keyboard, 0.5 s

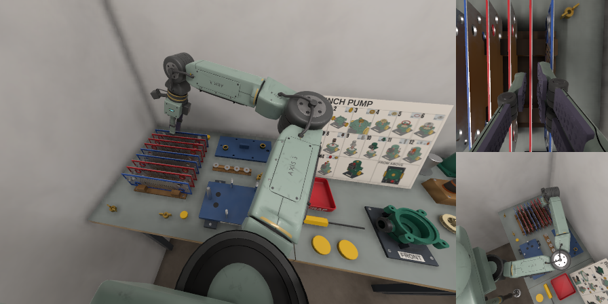R -220 391 488, -34 94 5, 16 0 99, 13. Base. Camera 518, 0 74 67, 100 0 0

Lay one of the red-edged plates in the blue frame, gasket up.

> d1 f27 s1
